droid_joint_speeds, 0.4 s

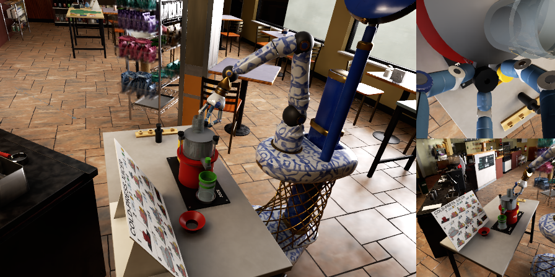R joints -1 2 -23 124 23 35 12, 469 -111 273, 41 6 -91, 58 -79 21, 32, tips 0 -22 145, 24 14 148, -20 10 145. Torso joints 490. Base. Camera 924 1012 878, -34 -80 -50, -94 34 9

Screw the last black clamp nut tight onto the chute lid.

[0.33, 0.51, -0.05, -0.60, 0.40, 1.08, -2.29, 0.78, 0.000, 0.003, -0.002, 0.000, 0.000, 0.000, 0.000, 0.000, 0.000, 0.000, 0.000, 0.000, 0.000]
